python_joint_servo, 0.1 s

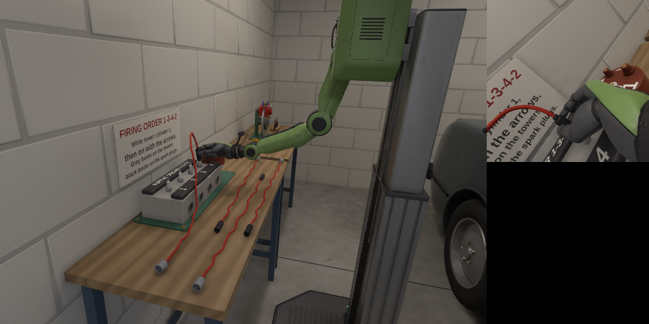R joints 9 -2 59 13 84, 618 -119 154, 77 61 -18, 61 -79 -4, 15, tips 19 31 125, 24 62 126, 6 61 125, -10 43 56. Torso joints 881. Base. Camera 150 983 516, 23 -92 -32, -97 -26 3
arm.servo_j([0.150, -0.028, 1.032, 0.221, 1.467])
arm.gripper.move(0.015)
arm.move_thumb(0.019, 0.031, 0.125)
arm.move_index(0.024, 0.062, 0.126)
arm.move_middle(0.006, 0.061, 0.125)
arm.move_ring(-0.010, 0.043, 0.056)
torso.move(0.881)
base.move(0.000, 0.000, 0.000)

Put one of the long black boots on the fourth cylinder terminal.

arm.servo_j([0.146, -0.031, 1.041, 0.217, 1.456])
arm.gripper.move(0.019)
arm.move_thumb(0.018, 0.029, 0.125)
arm.move_index(0.024, 0.065, 0.126)
arm.move_middle(0.006, 0.064, 0.125)
